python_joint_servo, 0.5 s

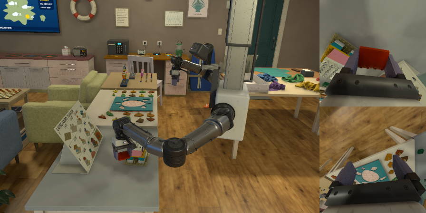R joints 107 74 -82 110 -76 111 -141, 420 -420 292, 0 0 -100, 0 100 0, 94. L joints 74 63 -70 94 83 -96 -17, 527 425 109, 0 1 -100, 73 69 1, 63. Torso joints 278. Base. Camera 65 1511 832, 22 -91 -36, -97 -25 2
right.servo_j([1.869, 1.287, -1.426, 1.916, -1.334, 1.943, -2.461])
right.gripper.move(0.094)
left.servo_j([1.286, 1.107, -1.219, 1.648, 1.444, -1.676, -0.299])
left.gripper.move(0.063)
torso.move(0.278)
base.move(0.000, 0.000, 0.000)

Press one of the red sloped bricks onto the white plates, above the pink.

right.servo_j([1.867, 1.289, -1.427, 1.918, -1.334, 1.940, -2.461])
left.servo_j([1.328, 1.023, -1.225, 1.887, 1.488, -1.733, -0.475])
left.gripper.move(0.053)
torso.move(0.279)
